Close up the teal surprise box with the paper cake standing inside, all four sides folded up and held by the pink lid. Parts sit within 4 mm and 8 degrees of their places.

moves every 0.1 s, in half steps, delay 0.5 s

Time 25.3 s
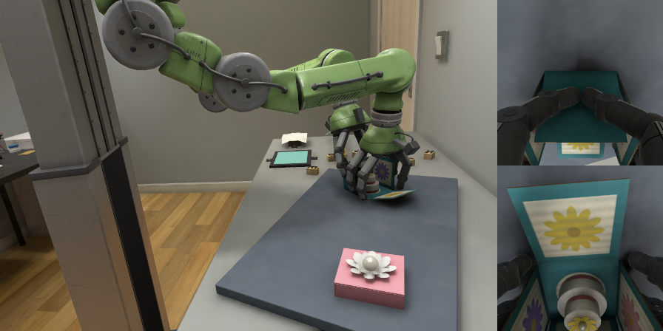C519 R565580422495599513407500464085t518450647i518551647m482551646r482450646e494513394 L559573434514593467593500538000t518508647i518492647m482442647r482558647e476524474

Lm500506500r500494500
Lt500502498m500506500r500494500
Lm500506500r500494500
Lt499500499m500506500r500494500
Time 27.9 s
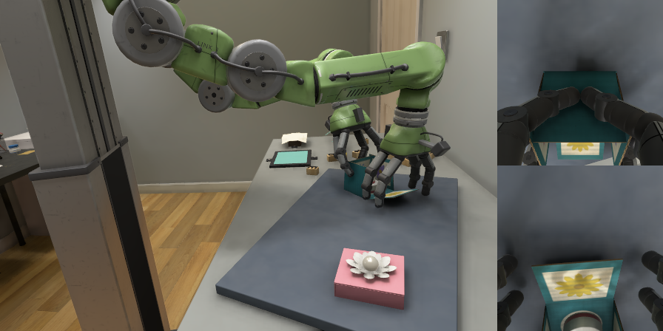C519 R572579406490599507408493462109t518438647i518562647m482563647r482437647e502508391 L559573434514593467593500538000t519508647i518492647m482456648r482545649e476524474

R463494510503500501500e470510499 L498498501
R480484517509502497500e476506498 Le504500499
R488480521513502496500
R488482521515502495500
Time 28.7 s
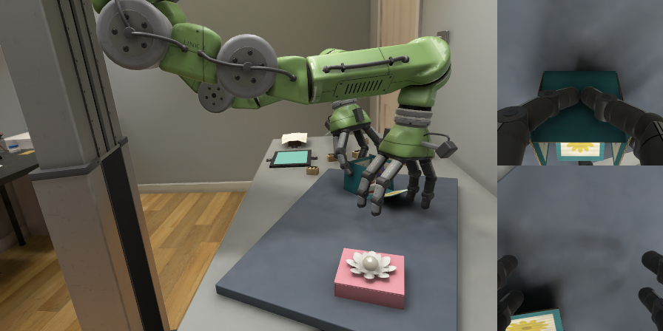C519 R563576393483598497410483460109t518438647i518562647m482563647r482437647e497507387 L559573434514593467593500538000t519508647i518492647m482456649r482545649e476524474

R485484530
R485488530
R486494532 Lt500501500
R487498530
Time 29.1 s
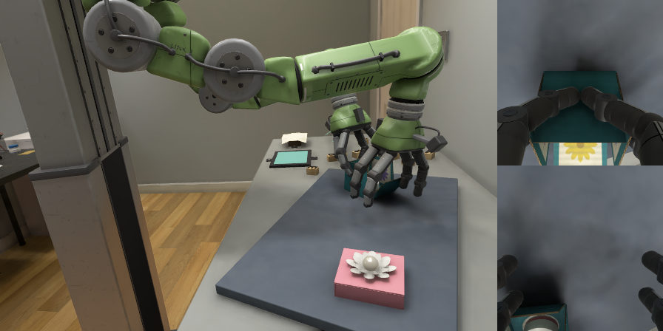C519 R561573397486599507409490460109t518438647i518562647m482563647r482437647e492508386 L559573434514593467593500538000t519508647i518492647m482456649r482545649e476524474

R490500520
Lt501499501
Lt502498501
Lt502497501
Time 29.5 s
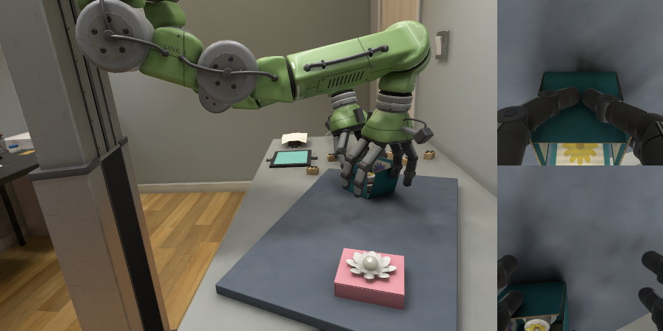C519 R558570403487599509409492460109t518438647i518562647m482563647r482437647e489508388 L559573434514593467593500538001t517509646i518492647m482456649r482545649e476524474

Lt501499500m500494500r500506500
hold
Lt499501500m500494500r500506500
Lt499501500m500496500r500504500
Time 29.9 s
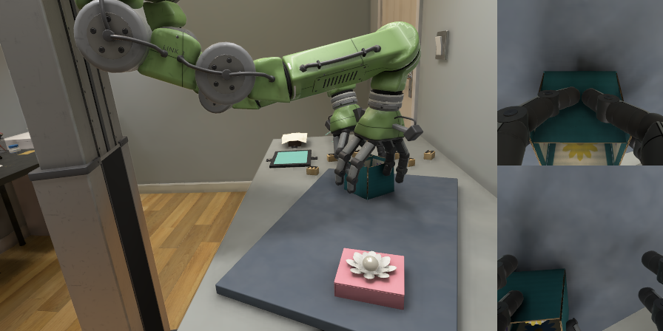C519 R556570408487599509409492460109t518438647i518562647m482563647r482437647e488509389 L559573434514593467593500538001t518509646i518492647m482456649r482545649e476524474

Lm500499500r500501500
Lt499501499m500501500r500499500
Lm500502500r500498500
Lt499501499m500503500r500497500
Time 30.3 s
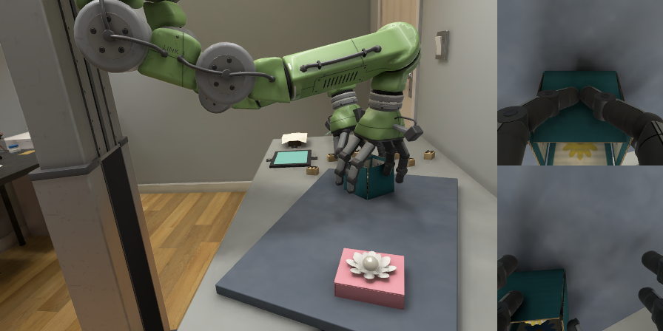C519 R556570407487599509409492460109t518438647i518562647m482563647r482437647e488509389 L559573434514593467593500538000t520507647i518492647m482452649r482549649e476524474

Lm500504500r500496500
Lm500505500r500496500
Lt500500501r500496500
Lt501499501
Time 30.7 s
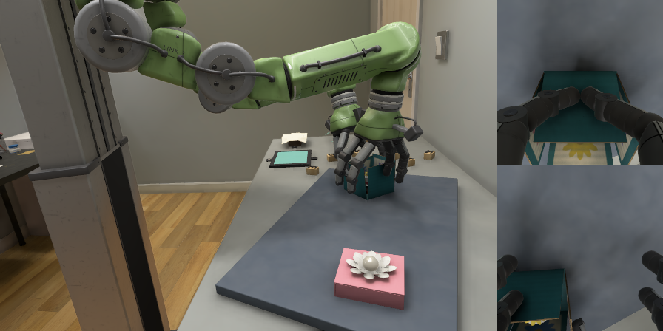C519 R556570408487599509409492460109t518438647i518562647m482563647r482437647e488509389 L559573434514593467593500538000t519508647i518492647m482448649r482552649e476524474

Lt502498500m500501500
Lt502498501m500499501r500500501
Lm500498500r500502500
R496498501 Lt499500500m500497500r500503500
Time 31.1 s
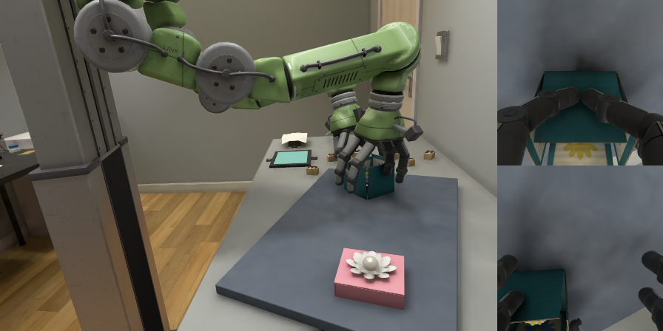C519 R556570408487599509409492460109t518438647i518562647m482563647r482437647e488509389 L559573434514593467593500538001t518509646i518492647m482451648r482549649e476524474

R492502509 Lr500503500
R491504516 Lt499501499i500501500m500499500r500501500
R492504513 Lm500501500r500499500
Lt499502500
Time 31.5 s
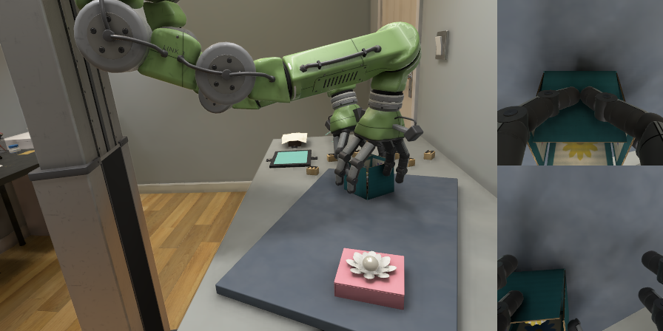C519 R556570408487599509409492460109t518438647i518562647m482563647r482437647e488509389 L559573434514593467593500538000t519507647i518492647m482452649r482548649e476524474

Lt500501500r500498500
Lm500502500r500498500
Lm500503500r500497500
Lt500499500i500499500r500498500
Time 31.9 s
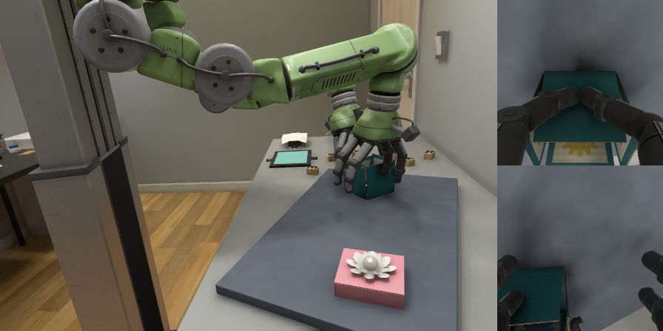C519 R556570409487599509409492460109t518438647i518562647m482563647r482437647e488509389 L559573434514593467593500538000t519507647i518492647m482449649r482552649e476524474

Lm500506500r500494500
Lm500506500r500494500
R498498501 Lm500506500r500494500
Lt499501500m500506500r500494500
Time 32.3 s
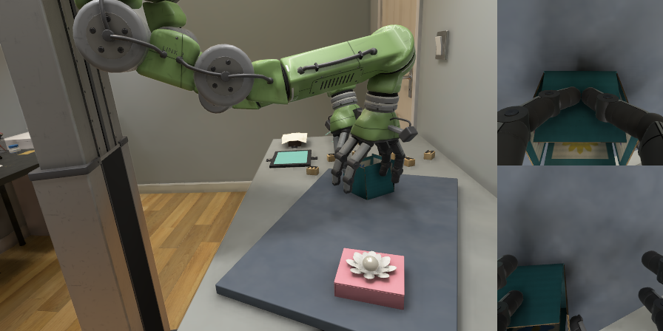C519 R555570410487599509409492460109t518438647i518562647m482563647r482437647e487509390 L559573434514593467593500538000t519508646i518493647m482450649r482551649e476524474

Lm500506500r500494500
Lr500494500
Lt500501501
hold
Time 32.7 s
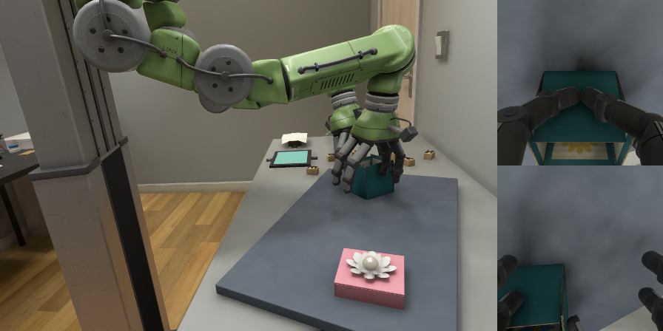C519 R555570410487599509409492460109t518438647i518562647m482563647r482437647e487509390 L559573434514593467593500538000t519508647i518492647m482454648r482547649e476524474

Lt501501501
hold
hold
R506492475500492500500m500499500r500501500 Lt500499499
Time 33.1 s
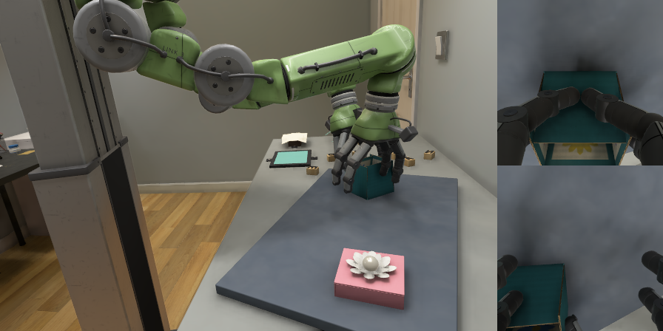C519 R555570410487599509409492460109t518438647i518562647m482563647r482437647e487509390 L559573434514593467593500538001t518508647i518492647m482456649r482545649e476524474

R512486447502484499500
R503486421503474497500
R487492405503468497500
R475494394501466497500
R473494395501466497500
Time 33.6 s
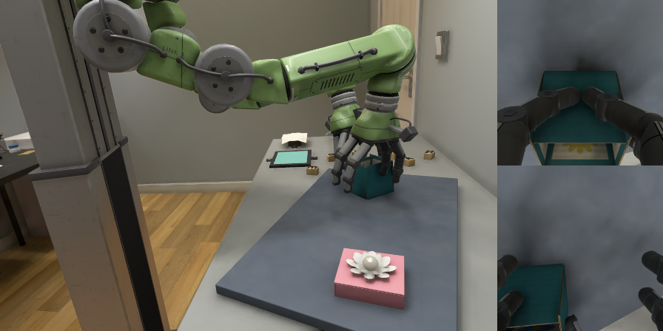C519 R555570409487599509409492459109t518438647i518562647m482563647r482437647e487509390 L559573434514593467593500538001t519509647i518492647m482456649r482545649e476524474

R473496395502466499500
R474496397502466499500
R474496397501466497500
R474496397501466497500
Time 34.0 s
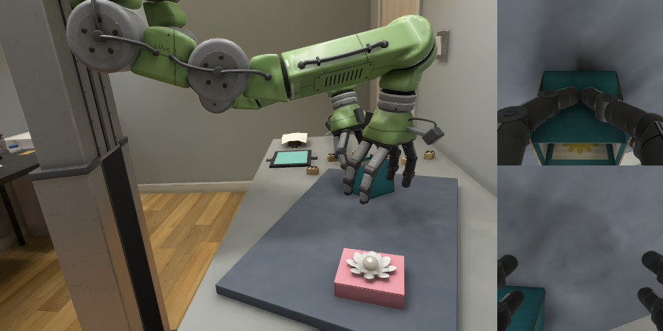C519 R555568392487599509418494442109t518437647i518562647m482562647r482438647e487507385 L560573434514593467593500538000t519508646i518492647m482456649r482545649e476524474

R472496400502466499500
R474496403502466499500
R479496418501472497500
R483496443501480497500
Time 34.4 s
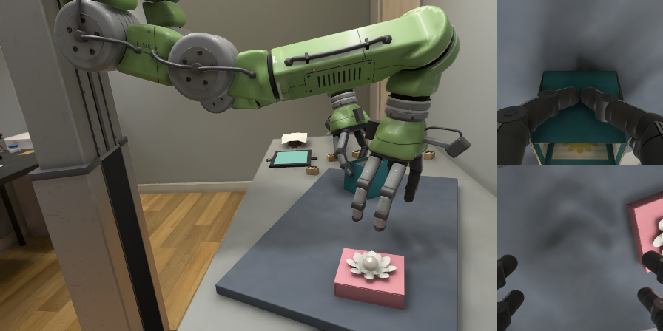C519 R550567370486599508435497424109t518437647i518562647m482562647r482438647e483505379 L559573434514593467593500538000t519508646i518492647m482456649r482545649e476524474

R490496470
R495498491498496501500
hold
hold
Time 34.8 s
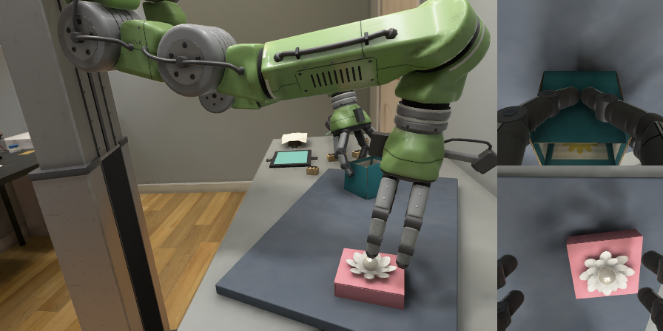C519 R545567349486599507455500411109t518437647i518562647m482562647r482438647e482503373 L559573434514593467593500538000t519508646i518492647m482456649r482545649e476524474

hold
hold
R493512504
R490528508
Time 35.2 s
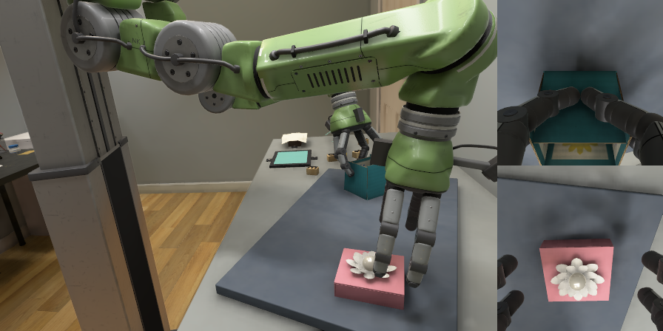C519 R543567343486599506461500408109t518437647i518562647m482562647r482438647e482502370 L559573434514593467593500538000t519508646i518492647m482456649r482545649e476524474

R487544511
R486552509
R489550506
R492538503499502498500
R496520501
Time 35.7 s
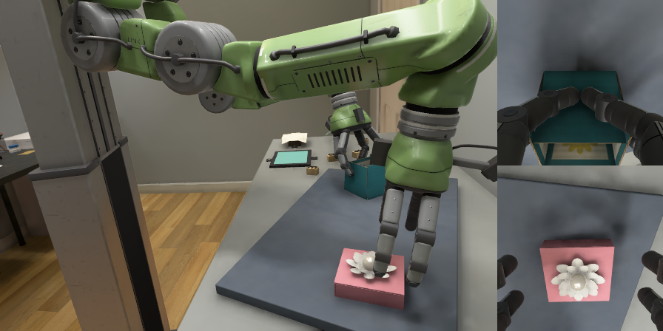C519 R543568343486599506461500408109t518437647i518562647m482562647r482438647e481502371 L559573434514593467593500538000t519508646i518492647m482456649r482545649e476524474

hold
hold
hold
hold
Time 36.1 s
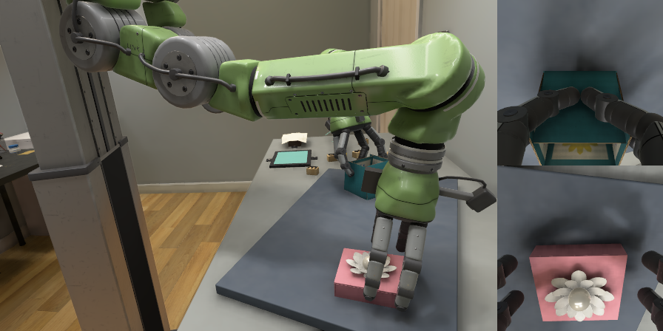C519 R541578345485599506461500408109t518437647i518562647m482562647r482438647e480507372 L559573434514593467593500538000t519508646i518492647m482456649r482545649e476524474

R499498503
hold
R497498503
R497498503
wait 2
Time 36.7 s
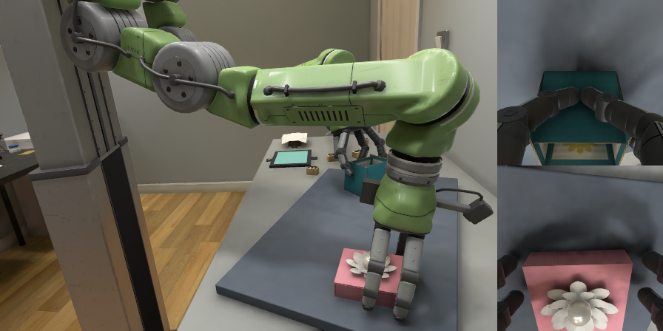C519 R541581345486599506460500408109t518437647i518562647m482562647r482438647e479508372 L559573434514593467593500538000t519508646i518492647m482456649r482545649e476524474

Rt500503500i500498500m500497500r500503500
Rt500508500i500493500m500492500r500509500
Rt500511500i500489500m500488500r500512500
Rt500510500i500489500m500488500r500512500
Ri500489500m500490500r500505500
Rt500504500i500496500m500495500r500505500
Rt500494500i500499500m500498500r500502500
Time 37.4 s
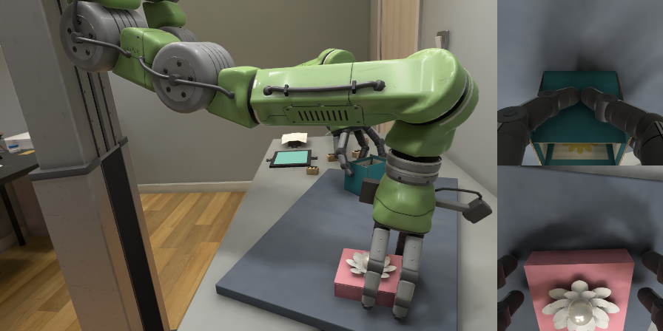C519 R541581345486599506460500408108t518438647i518562647m482562647r482438647e479508372 L559573434514593467593500538000t519508646i518492647m482456649r482545649e476524474

Rt500499500i500494500m500492500r500510500
Rt500505501i500485500m500484500r500517500
Rt500510500i500482499m500481499r500521499
hold
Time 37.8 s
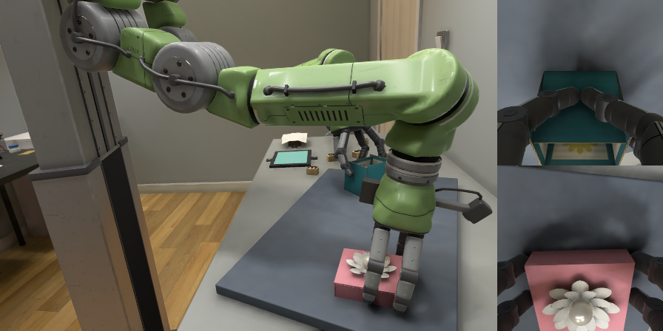C519 R541581345486599506460500408086t518449647i518551647m482550647r482449646e479508372 L559573434514593467593500538000t519508646i518492647m482456649r482545649e476524474

Rt500507500
hold
hold
R498476501500504500500
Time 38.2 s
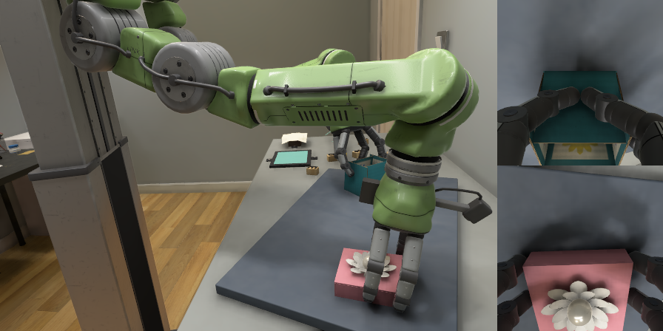C519 R541581345486599506460500408084t518448647i518548647m482548647r482449646e479508372 L559573434514593467593500538000t519508646i518492647m482456649r482545649e476524474

R499450504500512500500
R510428522500522500500
R522424545500530500500
R537438572500534500500
R546460592500534500500e525488517
R551474601500534500500e530494520
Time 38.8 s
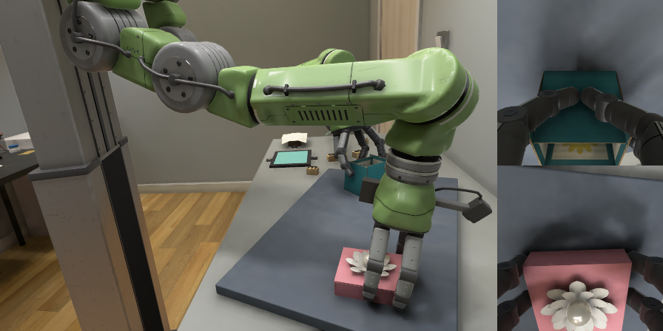C519 R541579345486599506459500409082t518449647i518547647m482547647r482450646e479508372 L559573434514593467593500538000t519508646i518492647m482456649r482545649e476524474

R551476601502532499500
R551476601502532499500
R551476601502532499500
R547482602502532499500
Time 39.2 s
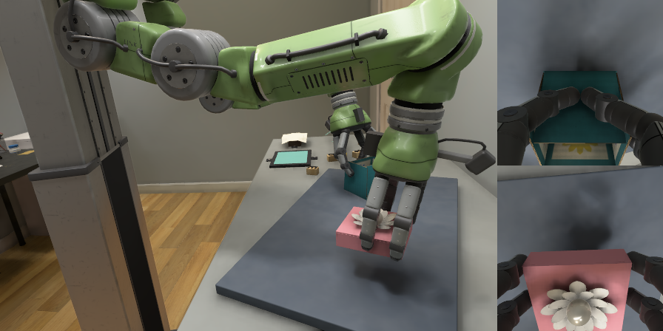C519 R545565354488599509442500418082t518449647i518547647m482547647r482450646e480503374 L559573434514593467593500538000t519508646i518492647m482456649r482545649e476524474

R544488605502530499500
R538498605502528499500
R532504601501524497500
R523506581499518498500
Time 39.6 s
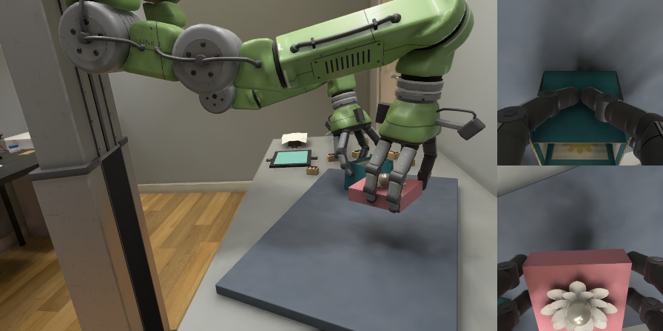C519 R556560375490599511424500434082t518449647i518547647m482547647r482450646e486503378 L560573434514593467593500538000t519508646i518492647m482456649r482545649e477524474

R515504558499512498500
R508502529502506499500
R501500510
hold
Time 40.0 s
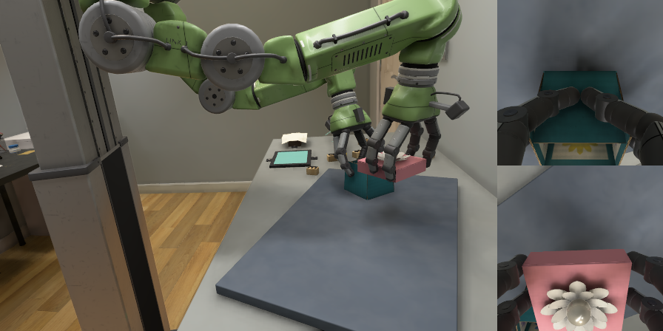C519 R566558396492599513412500452082t518449647i518547647m482547647r482450646e494503385 L559573434514593467593500538000t519508646i518492647m482456649r482545649e476524474

hold
hold
hold
R497500499
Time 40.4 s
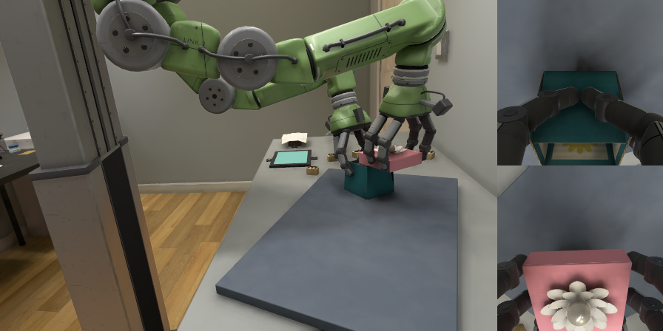C519 R570559409494599514408500461082t518449647i518547647m482547647r482450646e498504390 L559573435514593467593500538000t519508646i518492647m482456649r482545649e476524474

hold
hold
R497498499
hold
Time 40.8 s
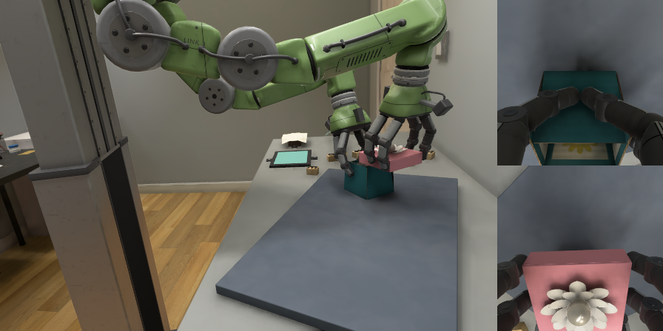C519 R570559409494599514408500461082t518449647i518547647m482547647r482450646e498504390 L559573434514593467593500538000t519508646i518492647m482456649r482545649e476524474

R496498501
R492498515
R485500530
R481500542
R476500548
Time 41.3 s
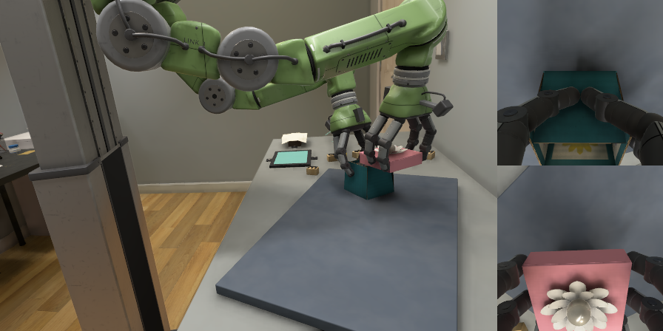C519 R570560409494599514408500461082t518449647i518547647m482547647r482450646e498504389 L559573434514593467593500538000t519508646i518492647m482456649r482545649e476524474

R477500546
R482500540
R488502527
R491508516
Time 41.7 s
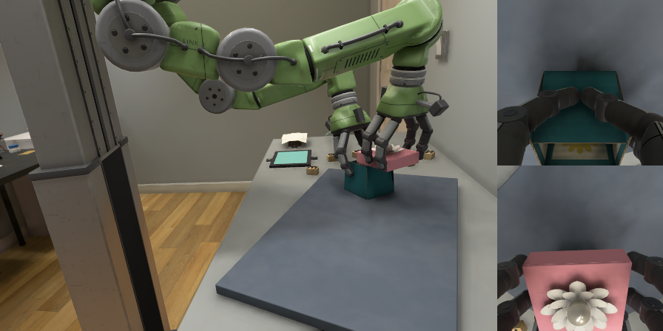C519 R569560412494599514408500461082t518449647i518547647m482547647r482450646e497505390 L559573434514593467593500538000t519508646i518492647m482456649r482545649e476524474

R494514506
R497516503
R498510501
hold
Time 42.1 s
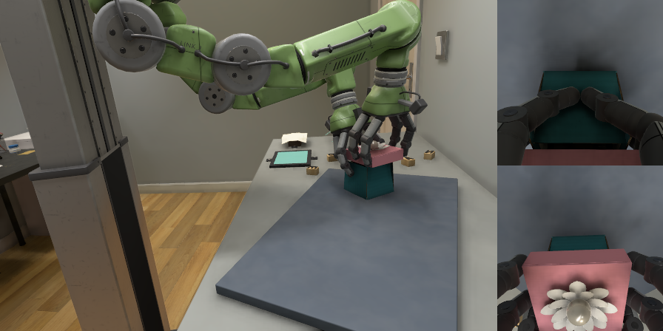C519 R565560421494599514408500461082t518449647i518547647m482547647r482450646e494506393 L559573435514593467593500538000t519508646i518492647m482456649r482545649e476524474

hold
hold
Lm500494500r500506500
Lt499500501
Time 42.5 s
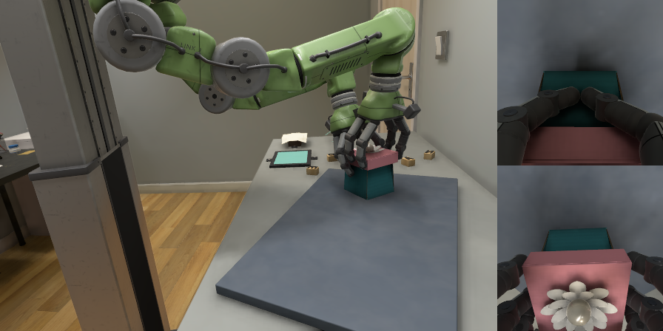C519 R564563423494599514408500461082t518449647i518547647m482547647r482450646e493507394 L559573434514593467593500538000t519508646i518492647m482456649r482545649e476524474

Lm500494500r500506500
Lm500494500r500506500
Lt499501500m500494499r500506499
Lt500501500
Lt500501499m500496500r500504500
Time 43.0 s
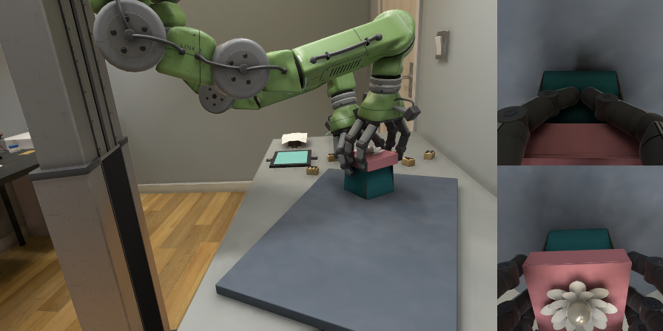C519 R564563423494599514408500461082t518449647i518547647m482547647r482450646e493508394 L559573434514593467593500538000t519508646i518492647m482455649r482546649e476524474

Lt501501499m500498500
Lt502501499
Lt502500499m500498500r500502500
Lt501499500r500503500
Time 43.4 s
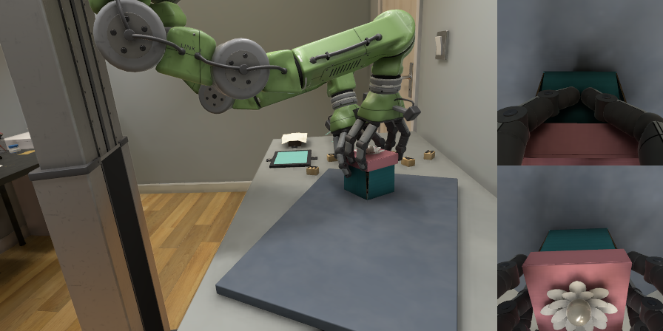C519 R564563423494599514408500461082t518449647i518547647m482547647r482450646e493508394 L559573435514593467593500538000t518508647i518492647m482447649r482553649e476524474

Lt499499501i500501500
L497498503m500498500r500503500
L490498520
R498500501 L481498542
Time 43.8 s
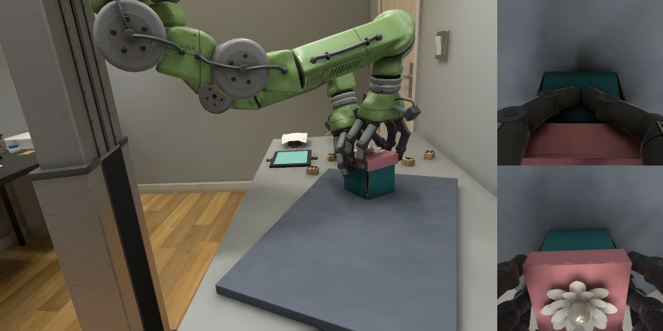C519 R564563423494599514408500461082t518449647i518547647m482547647r482450646e493508394 L559573434514593467593500538001t519509646i518492647m482444648r482558649e476524474

R498504501 L468492568m500498500
R498508501 L462482582m500498499r500501499
R497510499 L465476573m500498499r500502499
R497512499 L476476553m500498499
R497512499 L488484527r500502499
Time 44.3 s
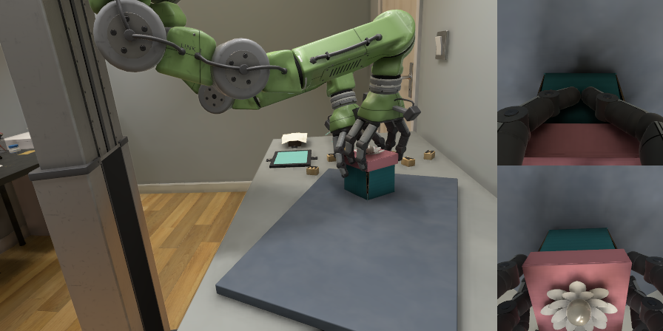C519 R564563423494599514408500461082t518449647i518547647m482547647r482450646e493508394 L559573436514593467593500538000t519508647i518492647m482441648r482561649e476525474

R499512498 Lm500499499
Lr500501499
hold
Lr500500499
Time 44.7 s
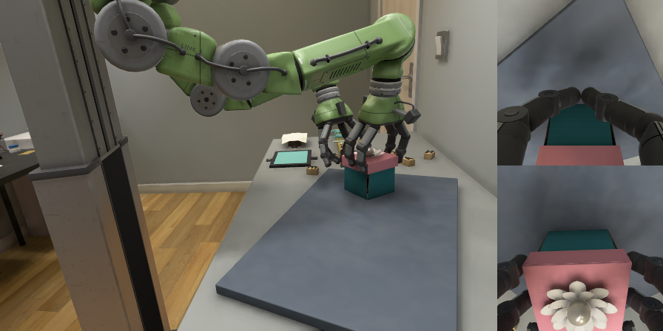C519 R564565423494599514408500461082t518449647i518547647m482547647r482450646e493508394 L552570450514593466592500538000t519508647i518492647m482439648r482562648e468527479

Lr500499500
Rt500506501i500489500m500487500r500516500 L498498501t500513500i500483500m500533500r500466500
Rt500502500i500496500m500496500r500505500 L498494501t500526500i500473500m500528500r500471500
Rt500499500i500501500m500501500r500499500 L498492501t500530500i500470500m500516499r500483499
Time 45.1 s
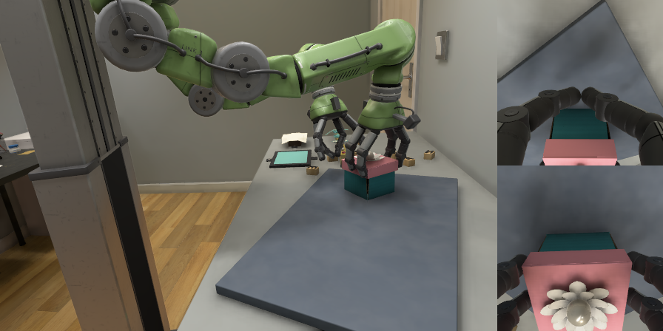C519 R564567423494599514408500461082t518449647i518547647m482547647r482450646e493509394 L551568454514593467593500538000t519508647i518492647m482438647r482564647e467526480

Ri500501500m500501500r500499500 L498488501t500526499i500474499m500495499r500505499
Rt500498500i500502500m500502500r500499500 L497486499t500520500i500478500m500485500r500514500
Rt500498500i500502500m500502500r500498500 L497482499t500518500i500480500m500482500r500517500
R498498501t500495500i500507500m500507500r500495500 L497480499t500513500i500485500m500486500r500514500
R498492501t500491499i500512500m500512500r500490500 L498478501
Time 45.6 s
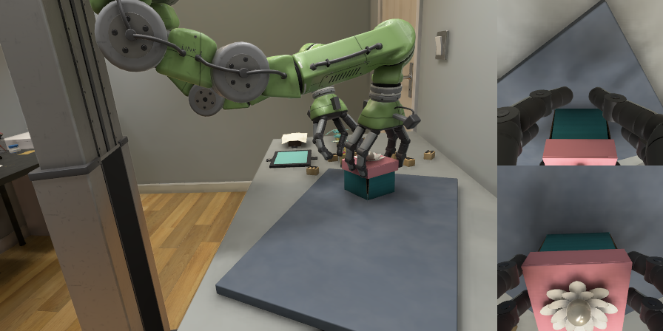C519 R564567423494599514408500461084t518448647i518547647m482548647r482449646e493509394 L551568454514593467593500538024t519520647i518480647m482460648r482541648e467526480

R499484498t500489499i500515500m500515500r500488500 L498476501
R502464489t500492500 L497476499
R509446476r500496500 L499478498
R519434451 L497482499
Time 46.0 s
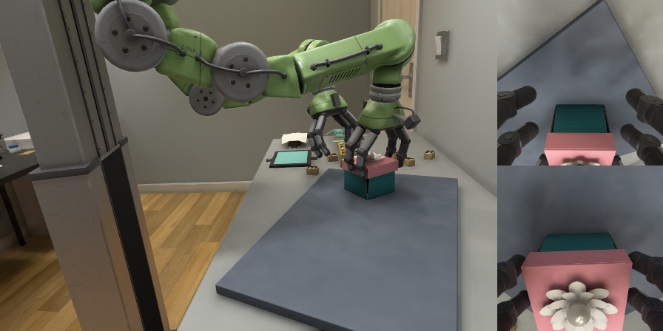C519 R564568423494599514408500461088t518446647i518549647m482550647r482447646e493509394 L551565454514593467593500538084t519550647i518450647m482450647r482550647e468526480

R526436432 L497484499
R526450434t500501500 L498488501
R521466449 L500492500
R511482471 L498496501
